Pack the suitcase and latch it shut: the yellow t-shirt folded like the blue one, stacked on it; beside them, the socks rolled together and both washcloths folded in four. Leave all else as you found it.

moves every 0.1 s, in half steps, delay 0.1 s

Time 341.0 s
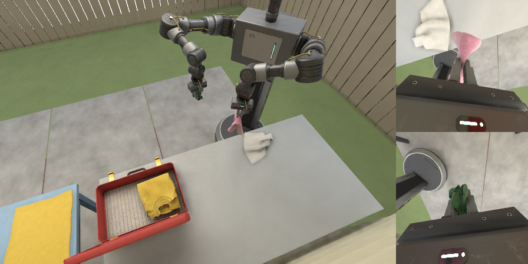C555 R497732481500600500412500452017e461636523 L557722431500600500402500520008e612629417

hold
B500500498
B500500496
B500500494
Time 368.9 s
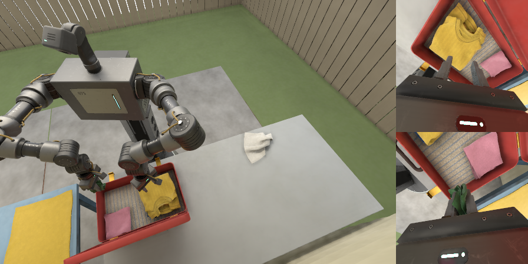C555 R377738334504599486504486401016e319641340 L439732333501600498440499420044e491637346

R575528479492478500500e573518503 L522498502502478502500
R571532477490484500500e570526505 L522500502502476500500
R566542476490488498500e564538506 L522500502502476500500
R564552473490488498500e562544507 L520498500500476500500
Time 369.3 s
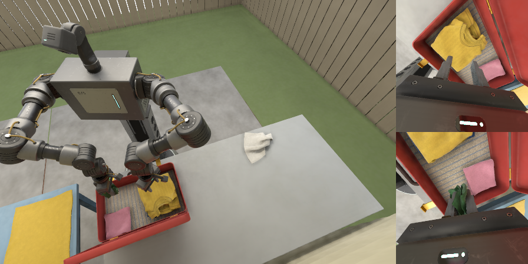C555 R394745329506598481519480404016e337647341 L444732334500600500455500411044e497637350

R562562471490486498500e561556509 L518500499500474500500
R558566470490488500500e551574510 L518500499500474500500
R550564473490490500500e535584511 L516500499500478500500
R541560475492490499500e526578511 L513500498500482500500
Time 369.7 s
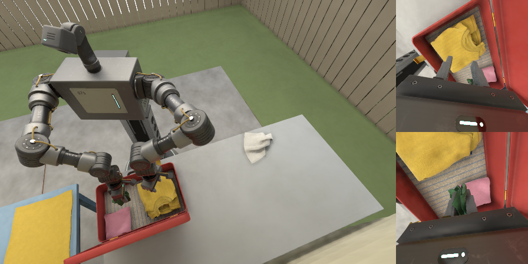C555 R406758323508597476527474407016e348661343 L448732334499600500471500404044e501638352

R530548481492492499500e526554511 L506500499500486500500
R519536487 L504500501500490498500
R510516492496498499500 L502498500500494498500
L500498500
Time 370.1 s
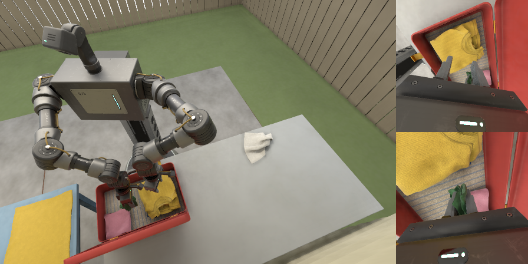C555 R411765320509596473530471409016e352669345 L449732333500600500479500402044e501638352

hold
hold
hold
hold
hold
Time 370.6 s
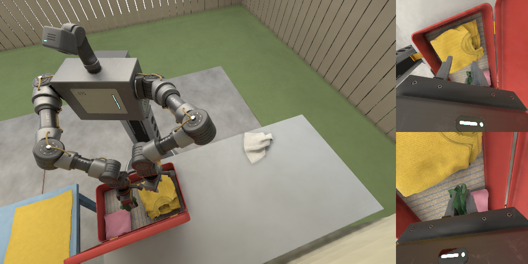C555 R411766320509596472530471409016e352669345 L449732333500600500479500402044e501638352

R498500500
hold
hold
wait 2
Re488524500
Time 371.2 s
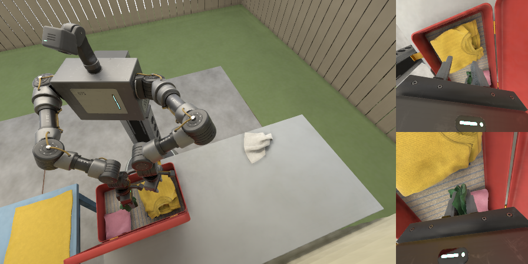C555 R411766320509596472530471409016e352669345 L449732333500600500479500402044e501638352

R500500502e484542499
Re477556502
Re479558504
Re484554507
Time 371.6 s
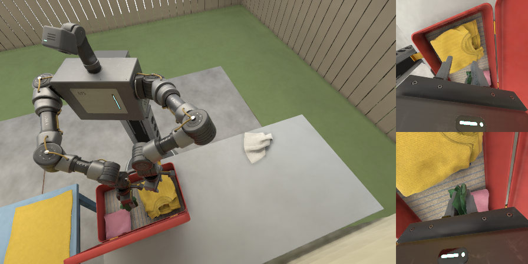C555 R411766320509596472530471409016e349676345 L449732333500600500479500402044e501638352

Re488554510
R500500498e492546511
R501506496e499530508
R503510494e503514505
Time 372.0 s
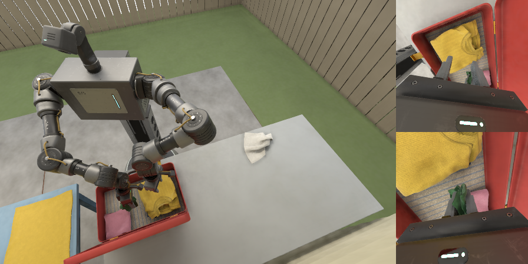C555 R411766320509596472530471409016e346686346 L449732333500600500479500402044e501638352

R504516491498500500500
R507520487496498499500
R508524481496500499500
R508524479496500499500
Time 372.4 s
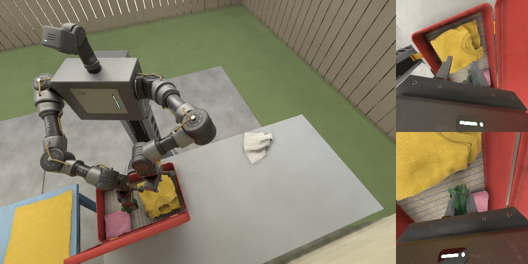C555 R412769317510595471531470410016e347689347 L449732333500600500479500402044e501638352

R508524477496500499500
R508524477496498497500
R508522477496500497500
R509520475496500499500
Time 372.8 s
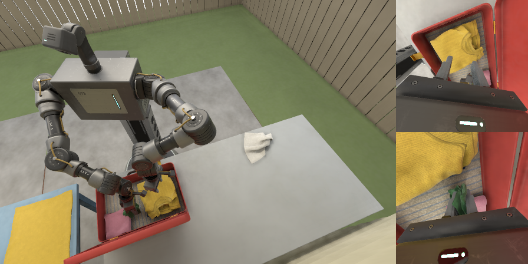C555 R414775312511594469530467410016e350691349 L449732333500600500479500402044e501638352

R509518475496500499500
R509518473496500499500
R509516471496500497500
R509516471496500499500
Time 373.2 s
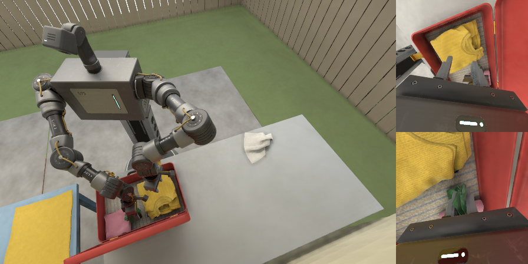C555 R416778307511594467530465411016e353692351 L449732333500600500479500402044e501638352

R509514475496500499500
R508510479
R505506483
R502502488498498500500
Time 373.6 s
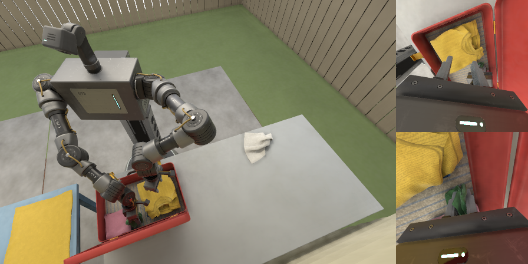C555 R417781302511593465530464412016e359693354 L449732333500600500479500402044e501638352

R501500494
R500500498498500498500
hold
R500500500
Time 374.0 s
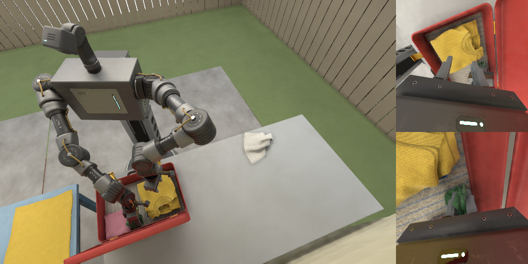C555 R417781301512593465530463412016e360693355 L449732333500600500479500402044e501638352

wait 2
R498498502500500500505
R498498502500500502517
R497498504
R499498506500500500517
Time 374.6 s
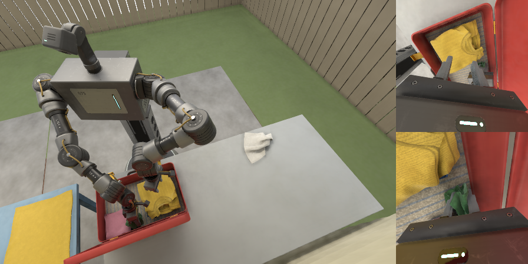C555 R417781302512593465530463412029e359693354 L449732333500600500479500402044e501638352

R499496508
R497496507500500500512e487504495
R496496509e482506497
R496496511500500500511
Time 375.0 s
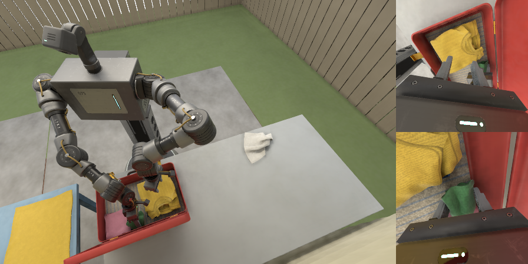C555 R417780303512593465530463412058e357693353 L449732333500600500479500402044e501638352

R496494509
R496496509500500500508
R496496509
R496496509500500500504
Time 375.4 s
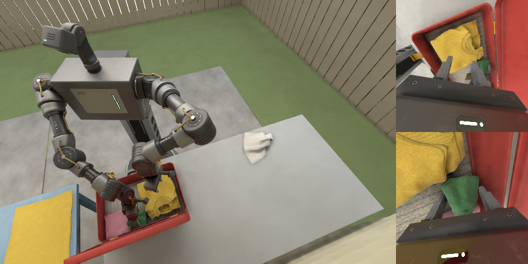C555 R416780305512593464530463412077e354693352 L449732333500600500479500402044e501638352

R497496507
hold
R500498502
hold
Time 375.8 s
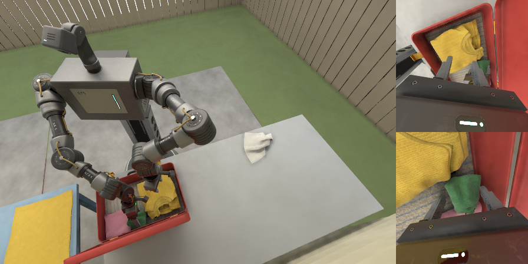C555 R416779306512593464530463412081e353693352 L449732333500600500479500402044e501638352

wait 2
R499490504
R497476507502500500503 L500500500500498502500
R495460513
R492448519504500501500 L500498502500496500500
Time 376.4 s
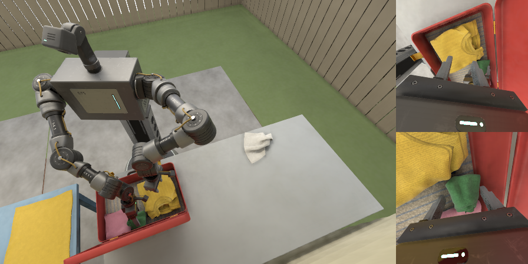C555 R416777307512593465530463412081e352692351 L449732333500600500479500402044e501638352

R491442525504500501500
R489438524506504501497 L498498502500494500500
R487442528508514500500 L496500501500492500500
R483444527511526496500 L495502505500488500500
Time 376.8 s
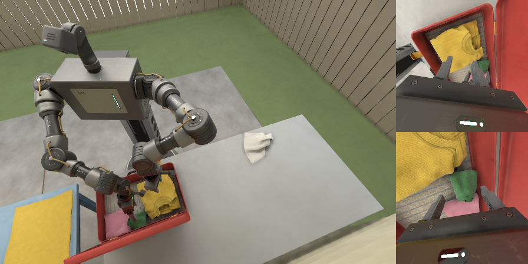C555 R414764312511594468528466410083e348686347 L449732334500600500483500401044e501638352

R475450526513534494497e488464486 L492504509500486500500
R469452523515538495494e487446481 L486506512500486500500
R461454521515538497500e481446482 L481506513500486500500
R459458521515538495496e475454483 L479506514500486500500
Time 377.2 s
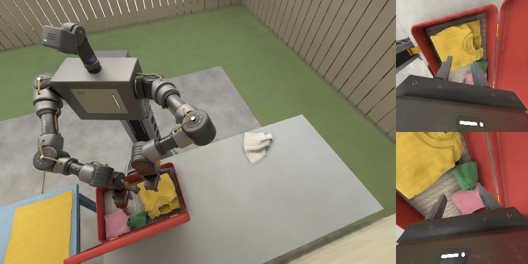C555 R410755316508596473509472404075e345680344 L447732335500600500491500400044e501639352

R458464521513538494500e464460485 L479504514500486500500
R456470520513536494500e466462486 L479506514500486500500
R458476517513536496500e463466489 L481506513500488500500
R460484517511538496496e469474490 L484506511500488500500
